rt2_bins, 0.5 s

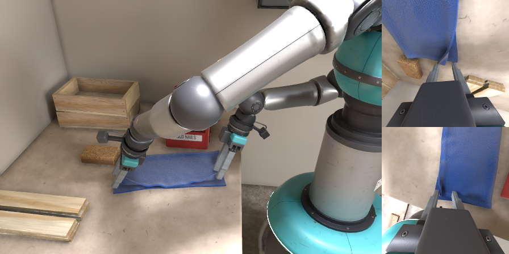R 268 206 32, 11 37 -92, 85 -51 -11, 33. L 422 460 37, 43 24 -87, -82 51 -27, 33. Camera -259 715 647, 67 -52 -54, -61 -79 0

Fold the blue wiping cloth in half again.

0 110 139 135 140 145 128 149 110 137 137 131 136 135 149
